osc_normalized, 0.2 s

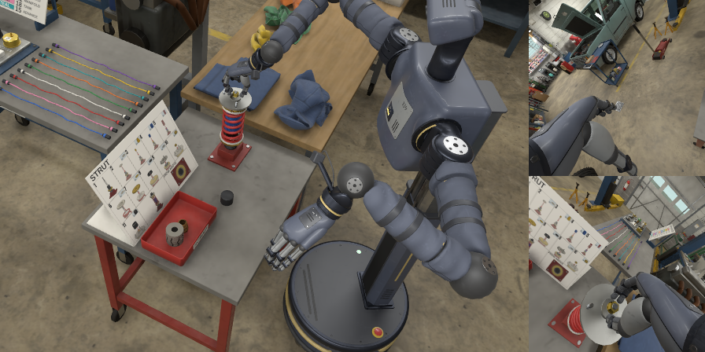R 537 -354 318, -2 -1 -100, 92 -40 -1, 27, tips 15 26 124, 23 68 126, 6 68 125, -10 40 66, -21 39 59. L 469 429 552, 0 0 -100, -91 -42 0, 96, tips 15 12 123, 21 -106 124, 4 -106 125, -13 -107 122, -28 -104 102. Base. Camera 694 1038 1512, -14 -64 -76, -99 8 11

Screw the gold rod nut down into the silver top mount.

[0.002, 0.001, 0.002, 0.002, -0.019, 0.335, 0.42, 0.000, 0.000, 0.000, 0.000, 0.000, 0.000, 0.000, 0.000, 0.000, 0.000, 0.000, 0.000, 0.000, 0.000, 0.000, 0.000, 0.000, 0.000, 0.000, 0.000, 0.000, -1.00, 0.000, 0.000, 0.000, 0.000, 0.000, 0.000, 0.000, 0.000, 0.000, 0.000, 0.000, 0.000, 0.000, 0.000, 0.000, 0.000, 0.000, 0.000]
